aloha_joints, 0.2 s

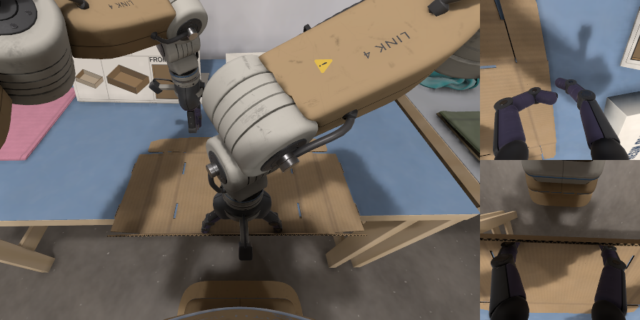R joints 118 -12 -103 109 -65 16 121, 261 -3 817, 0 0 -100, -1 100 0, 126, tips 0 -74 146, 0 74 147. L joints 110 -8 -122 43 -72 29 -36, 545 117 843, 14 1 -99, 99 1 14, 0, tips 0 0 147, 0 -11 108. Torso joints 374. Base. Head 0 52. Camera 112 1 1236, 61 0 -79, 0 -100 0
[1.921, -0.143, -2.125, 0.756, -1.260, 0.499, -0.620, 0.00, 0.000, 0.000, 0.147, 0.000, -0.011, 0.108, 2.055, -0.208, -1.802, 1.906, -1.135, 0.276, 2.120, 1.00, 0.000, -0.074, 0.146, 0.000, 0.074, 0.147, 0.374, 0.000, 0.000, 0.000, 0.001, 0.906]

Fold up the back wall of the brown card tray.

[1.902, -0.142, -2.119, 0.764, -1.248, 0.477, -0.609, 0.00, 0.000, 0.000, 0.147, 0.000, -0.011, 0.108, 2.051, -0.208, -1.806, 1.906, -1.133, 0.272, 2.119, 1.00, 0.000, -0.074, 0.146, 0.000, 0.074, 0.147, 0.374, 0.000, 0.000, 0.000, 0.002, 0.906]
